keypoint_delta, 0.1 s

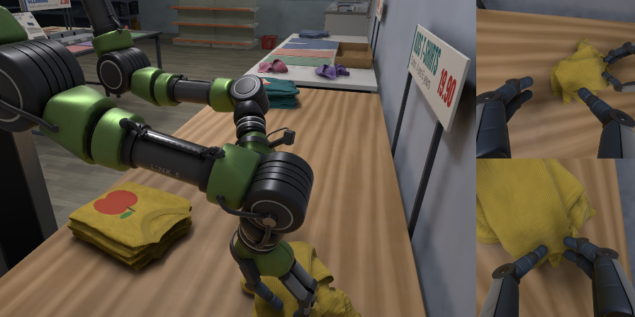R 81 455 392, 39 92 -1, 79 -34 -51, 24, tips 0 -21 145, 12 20 146, -12 20 146. L 86 392 580, 42 81 -40, -49 -17 -85, 70, tips 0 44 146, 12 -42 146, -12 -44 146. Base. Camera 504, 0 45 89, 100 0 0

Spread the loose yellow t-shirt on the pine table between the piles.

R500505500497503502504499497t500500500i500500500m500500500 L500500500497499496502501504t500500500i500500500m500500500 B500500500
